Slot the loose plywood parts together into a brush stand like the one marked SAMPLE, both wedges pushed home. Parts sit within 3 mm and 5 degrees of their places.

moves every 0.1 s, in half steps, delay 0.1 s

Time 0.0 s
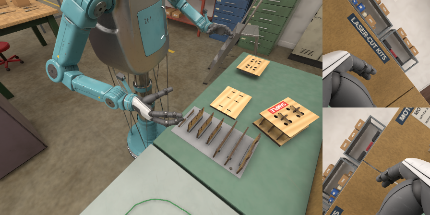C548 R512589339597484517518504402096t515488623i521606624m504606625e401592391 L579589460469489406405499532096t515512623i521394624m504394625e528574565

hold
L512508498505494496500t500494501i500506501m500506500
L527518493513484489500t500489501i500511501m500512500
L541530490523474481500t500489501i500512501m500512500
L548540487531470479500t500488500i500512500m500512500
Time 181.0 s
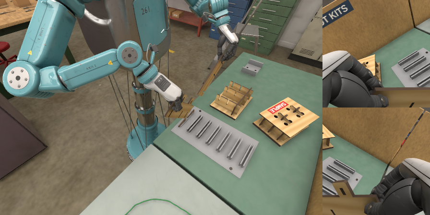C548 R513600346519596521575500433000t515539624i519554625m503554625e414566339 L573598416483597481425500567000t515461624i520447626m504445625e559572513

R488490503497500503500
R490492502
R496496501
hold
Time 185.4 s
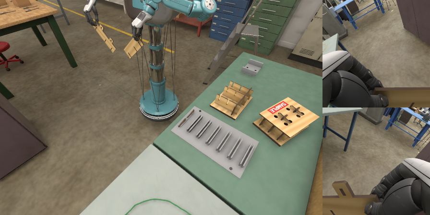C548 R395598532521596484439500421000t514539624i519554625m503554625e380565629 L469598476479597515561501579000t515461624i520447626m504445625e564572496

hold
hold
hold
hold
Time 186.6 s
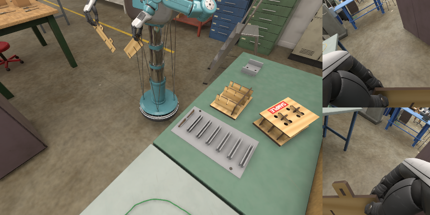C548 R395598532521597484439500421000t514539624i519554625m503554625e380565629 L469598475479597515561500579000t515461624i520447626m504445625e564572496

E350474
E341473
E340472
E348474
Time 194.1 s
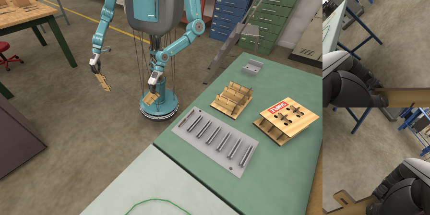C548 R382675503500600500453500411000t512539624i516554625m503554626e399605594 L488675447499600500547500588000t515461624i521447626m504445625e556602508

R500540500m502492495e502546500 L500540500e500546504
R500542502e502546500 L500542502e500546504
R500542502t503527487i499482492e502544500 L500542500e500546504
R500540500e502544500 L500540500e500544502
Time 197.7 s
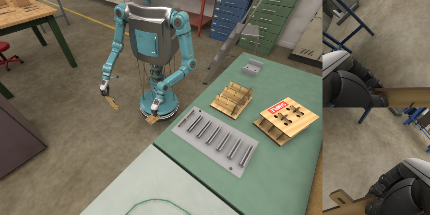C548 R382734503500600500453500412000t513539624i523553625m504556626e404671595 L488734447500600500547500588000t515461625i521447626m504445625e554670514

R500554502e506546496 L502552500e494548506
R500552500e504544498 L500550500e494546504
R500548500t505526488i499483492e504544498 L500548500e496544502
R500540500e502544500 L500540500e498544500
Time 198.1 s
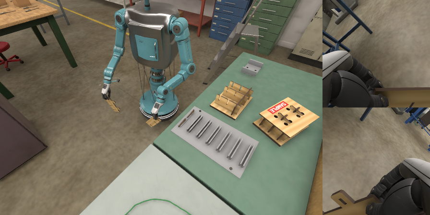C548 R382744503500600501453501412000t512540624i520554625m504556626e405680595 L488744447501600500547499588000t515461625i521447626m504445625e553679515

R500540500e500544502 L500540500e500544500
R500542502e500544500 L498542500e498544500
R500544500e502544500 L500546502502500500500e498544502
R500542500e502544500 L500542502e498544502
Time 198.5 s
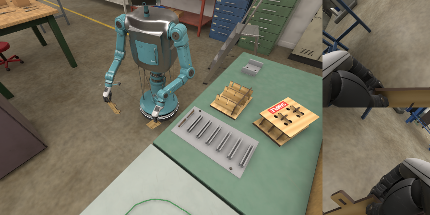C548 R382753504500600501453501412000t512540624i521554625m504556626e405690595 L488753447500600500547500588000t515461625i521447626m504445625e553689515

R500544500e500544500 L500542500e500544502
R500542500t506526488m500488494e500544500 L500542500e500544500
R500544500e500544500 L500544500e500544502
R500542500e502544500 L502542500e500544502
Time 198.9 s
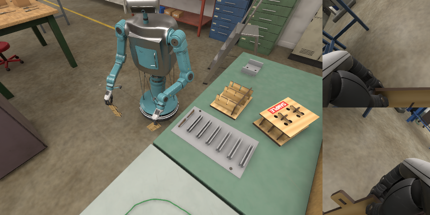C548 R382763504500600501453501412000t513540624i521554625m504556626e405699595 L488763447500600501547499588000t515461625i521447626m504445625e553698515

R500542500t507526488m502490495e502544500 L500544500e500544502
R500542500e500544500 L500542500e500544500
R500544502e500544500 L500544500e498544502
R500544502e502542500 L500544500e498544502
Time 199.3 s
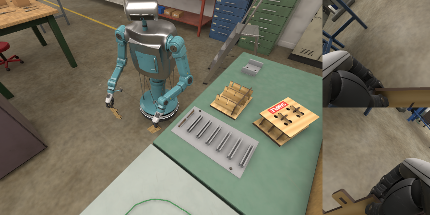C548 R382772504500600501453501412000t513539624i521554625m503555626e405708595 L488772448500600501547499588000t515461625i521447626m504445625e553708516

R500540500e502542498 L500540500e500542502
R500540498e502542498 L500538500e500542502
R500540500e500542498 L500540500e498542502
R500542500e502542498 L500544500e498542502
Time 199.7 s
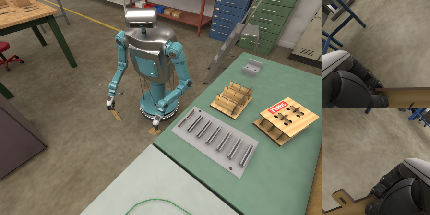C548 R382781504500600501453501412000t513539624i521554625m503555626e406717595 L488781447500600501547499588000t515461625i521447626m504445625e553717516

R500542500e502542498 L500544500e498542502
R500542500e502542498 L500542500e498542502
R500540500e502542498 L500540500e498542502
R500542500e504542498 L498540500e496542504
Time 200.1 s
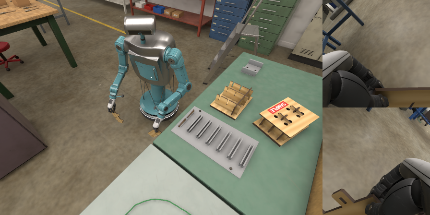C548 R382789504500600501453501412000t513539624i521554625m503555626e406726595 L488789447501600501547499588000t515461625i521447626m504445625e552726516

R500540498e504542498 L498540500e496542504
R500534498e504540500 L500534498498500500500e498540504
R500524500e502534502 L500526498e500534504
R500516500t508526488e504524502 L500514498e498524504
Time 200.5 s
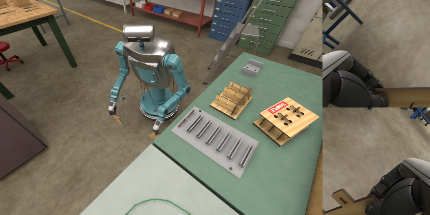C548 R382798503500600501453501412000t513539624i521554625m503555626e407735595 L488798447500600501547499588000t515461625i521447626m504445625e551735517

Re506510500 Le496512504
R500502500498500500500 L500502500
hold
R500502500
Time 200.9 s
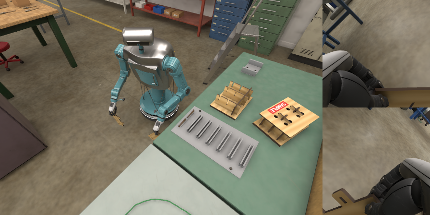C548 R382799503500600500453500412000t514539624i521554625m503555625e408738595 L488799447500600500547500588000t515461625i521447626m504445625e551738518

hold
hold
L506504500500498500500
L514506501498494500500
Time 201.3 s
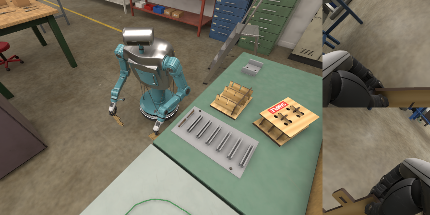C548 R382800503500600500453500412000t514539624i521554625m503555625e408738595 L488800447500600500547500588000t515461625i521447626m504445625e551738518

L530512502498486500500
L546518504500480498500
L560522503500476496500
L564524505498474496500
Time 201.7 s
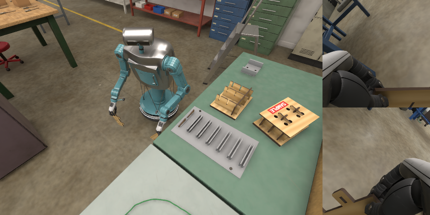C548 R382800503500600500453500412000t514539624i521554625m503555625e408738595 L496803447501600500537500593000t515461625i521447626m504445625e551737522

L566526505498472496500
L566526505498470496500e496494532
L568526504498472496500e507492520
L568526504498472498500e511492513
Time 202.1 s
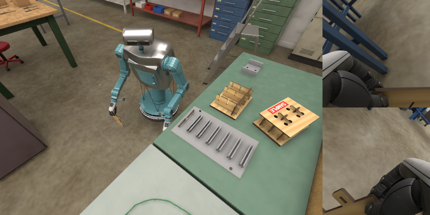C548 R382800503500600500453500412000t514539624i521554625m503555625e408738595 L510808448504600499517501599000t515461625i521447626m504445625e550736529

L568526502498472498500e511492509
L566526505498472496500e503496512
L566524503498472496500e500498508
L566526505498472496500e502498504
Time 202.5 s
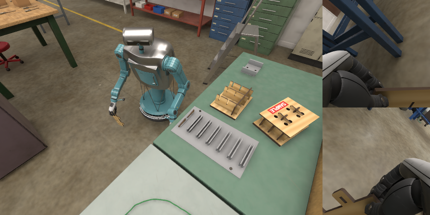C548 R382800503500600500453500412000t514539624i521554625m503555625e408738595 L523813449506600498499502600000t515461625i521447626m504445625e552734532

L568524502498472496500e500498502
L566526505498472496500e502500498
L566526503498472496500e500502496
L566526503498472496500e500502494
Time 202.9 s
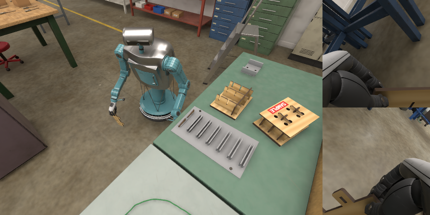C548 R382800503500600500453500412000t514539624i521554625m503555625e408738595 L537818450508600498479503598000t515461625i521447626m504445625e553734532

L566524503498470496500e503502488
Rt508527488i499482492m501490495 L566524503498472496500e501502488
L568524502498472496500e493506488
L568524504498472496500
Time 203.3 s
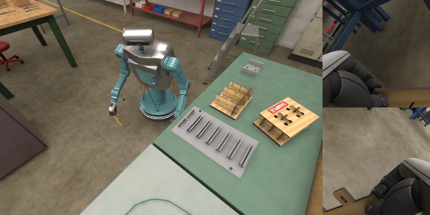C548 R382800503500600500453500412000t515539624i518555625m503554625e408738595 L553824450511599499457506590000t515461625i521447626m504445625e553734530

Ri503480490m501493496 L566524505498472496500
Rt502525488i503478489m501495497 L564524503498472496500
L566524503498472496500
Rt497525489i500479490m500497499 L566526503498472496500
